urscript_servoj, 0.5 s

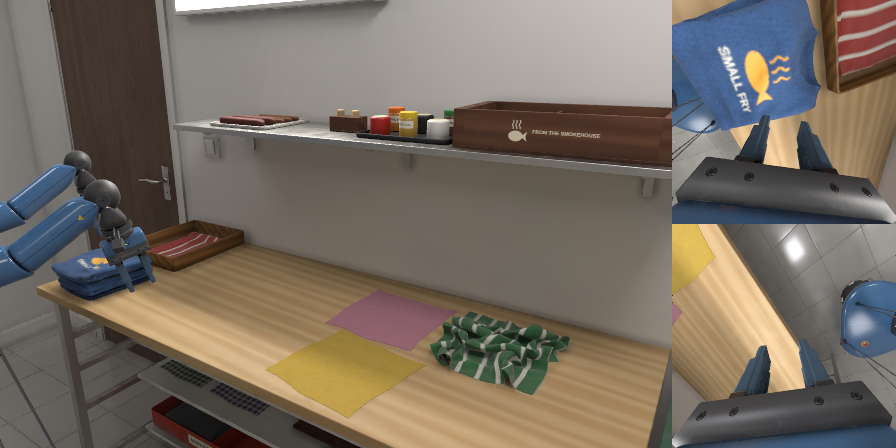R joints 5 0 123 1 -109 -96, 455 -245 209, 25 -2 -97, -97 -1 -25, 41. L joints 7 -1 123 2 -108 -97, 452 260 203, 25 0 -97, 97 -1 25, 40. Torso joints 800. Base. Camera 271 -1520 724, 47 83 -30, 87 -50 -2
servoj([0.0943, 0.0016, 2.1485, 0.0124, -1.9003, -1.6705]) # right
rq_move(144) # right
servoj([0.1243, -0.0104, 2.1469, 0.0309, -1.8879, -1.6888]) # left
rq_move(147) # left
set_torso([0.800])
set_base([0.000, 0.000, 0.0000])

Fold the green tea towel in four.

servoj([0.0943, 0.0034, 2.1454, 0.0124, -1.8996, -1.6705]) # right
servoj([0.1237, -0.0089, 2.1442, 0.0306, -1.8872, -1.6884]) # left
set_base([0.025, -0.080, 0.0747])
